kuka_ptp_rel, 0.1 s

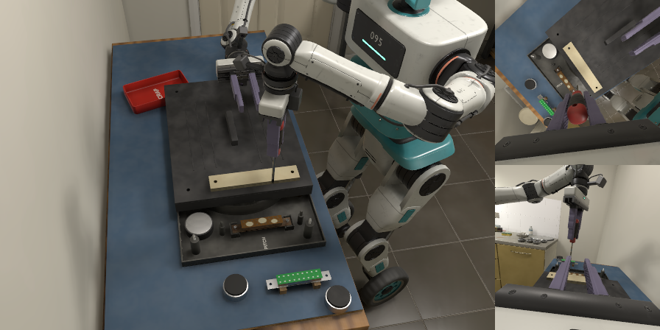R joints 92 58 -109 110 26 25 -124, 490 -27 225, 27 96 -6, 96 -27 0, 32. L joints 114 27 -92 74 -72 104 6, 516 157 262, 0 0 -100, -68 -73 0, 32. Torso joints 363. Base. Camera 901 807 1020, -30 -61 -74, -90 43 1

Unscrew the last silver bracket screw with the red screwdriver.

R: PTP_REL {A1 -0.26, A2 -0.36, A3 0.27, A4 -0.05, A5 0.22, A6 -0.32, A7 -0.21}
L: PTP_REL {A1 -0.47, A2 -2.02, A3 0.81, A4 -2.11, A5 -0.57, A6 0.63, A7 -11.46}
L: GRIP(18.5)
